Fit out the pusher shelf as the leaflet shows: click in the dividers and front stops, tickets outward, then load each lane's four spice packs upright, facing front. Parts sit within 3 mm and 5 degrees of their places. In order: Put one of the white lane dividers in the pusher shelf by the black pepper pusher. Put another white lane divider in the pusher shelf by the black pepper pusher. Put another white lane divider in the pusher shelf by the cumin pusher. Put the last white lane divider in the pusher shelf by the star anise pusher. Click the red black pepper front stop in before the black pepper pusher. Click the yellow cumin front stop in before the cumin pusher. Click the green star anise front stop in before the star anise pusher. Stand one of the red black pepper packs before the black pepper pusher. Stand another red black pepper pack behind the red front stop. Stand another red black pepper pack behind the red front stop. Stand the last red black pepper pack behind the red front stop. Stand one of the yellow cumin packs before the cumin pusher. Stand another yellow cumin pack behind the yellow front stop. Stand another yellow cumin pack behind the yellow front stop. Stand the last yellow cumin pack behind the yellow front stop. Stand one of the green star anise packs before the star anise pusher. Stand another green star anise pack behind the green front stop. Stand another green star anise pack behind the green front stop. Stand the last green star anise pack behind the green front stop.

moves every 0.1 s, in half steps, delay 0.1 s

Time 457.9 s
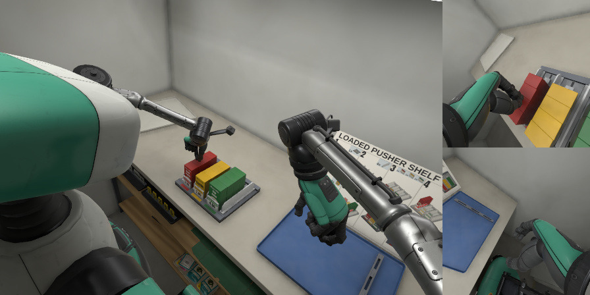C536 R555606336493599515568516428051t515514624i524580626m506580625r490540566l478539560e558558265 L488654447500600500527500404000t514460624i524453625m506451624r490458560l478460555e416574414

L500472500
L500480500
L500486500
hold
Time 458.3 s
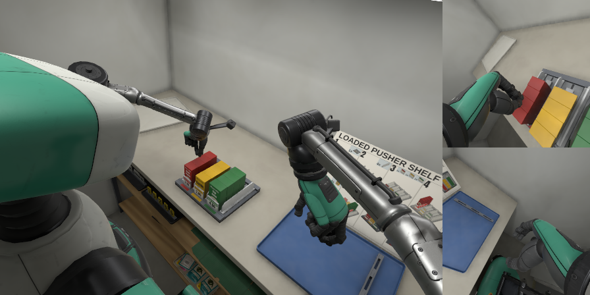C536 R555606336493599515568516428051t515514624i524580626m506580625r490540566l478539560e558558265 L488648447500600500527500404000t514460624i524453625m506451624r490458560l478460555e415572414

L500496500
Li501497500
Lt500498498
hold
hold
